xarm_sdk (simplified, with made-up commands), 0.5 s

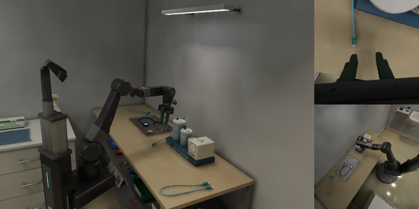R 588 -198 193, -17 2 -99, -10 -99 0, 34. Base. Camera -788 -1113 833, 78 56 -29, 59 -81 4
arm.set_servo_cartesian([587.8, -197.7, 193.4, 180.0, 9.8, -5.9])
arm.set_gripper_position(263)
base.move(0.0, 0.0, 0.0)

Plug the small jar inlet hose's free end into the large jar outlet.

arm.set_servo_cartesian([581.5, -188.7, 167.4, 180.4, 13.1, -9.6])
arm.set_gripper_position(232)
base.move(0.1, 0.1, 0.0)
